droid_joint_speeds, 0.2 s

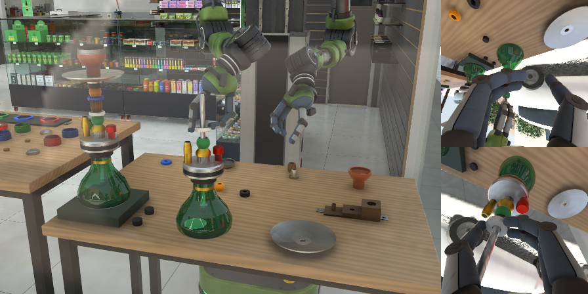R joints -33 20 78 -51 -87 -82, 616 -13 972, 33 -2 -94, -45 88 -18, 33, tips 0 -57 148, 12 -8 133, -12 -6 135. L joints -15 -21 112 -32 -45 -86, 473 123 931, 49 -41 -77, 64 77 0, 37, tips 0 62 146, 12 9 131, -12 6 136. Torso joints 757. Base. Camera 1652 321 1277, -91 -28 -31, -29 96 0

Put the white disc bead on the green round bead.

[0.01, 0.00, -0.09, 0.00, 0.06, 0.06, 0.76, 0.000, 0.000, 0.000, 0.000, 0.000, 0.000, 0.000, -0.001, -0.006, 0.00, 0.00, 0.00, 0.00, 0.00, 0.00, 0.71, 0.000, 0.000, 0.000, 0.000, 0.000, 0.000, 0.000, 0.000, 0.000, 0.000, 0.000, 0.000, 0.00]
